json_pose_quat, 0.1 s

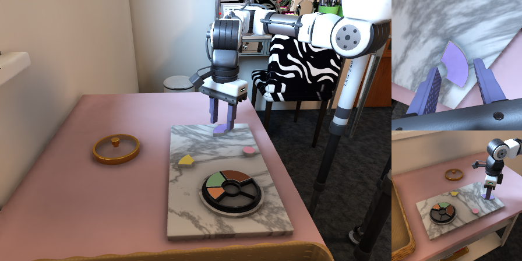R 588 58 47, 0 0 -100, 70 -72 0, 44. Base. Camera 698 718 413, -5 -86 -51, -100 6 0
{"arm": {"position": [0.588, 0.058, 0.047], "rotation": [0.003, -0.927, -0.376, 0.000], "gripper": 0.044}, "base": [0.000, 0.000, 0.000]}

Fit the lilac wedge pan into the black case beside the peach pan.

{"arm": {"position": [0.588, 0.059, 0.041]}}
